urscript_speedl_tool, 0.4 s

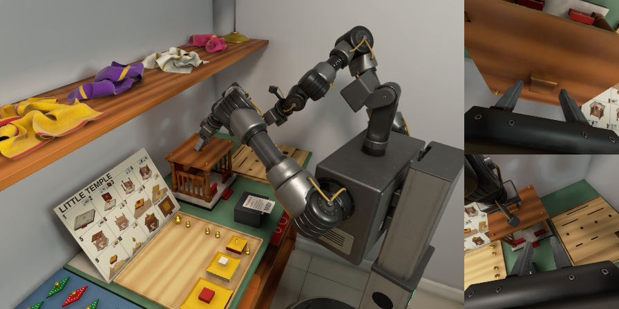R 113 536 1133, -55 71 43, 61 0 79, 34. L -128 642 1178, -45 87 21, -43 0 -90, 68. Base. Camera 884, 0 51 86, 100 0 0

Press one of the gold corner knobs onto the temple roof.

speedl(in_tool([0.000, 0.000, 0.000, 0.00, 0.00, 0.00]), a=5) # right
rq_move(176) # right
speedl(in_tool([0.060, 0.044, -0.090, -0.08, 0.18, -0.18]), a=5) # left
rq_move(96) # left
set_base([0.000, 0.000, 0.000])
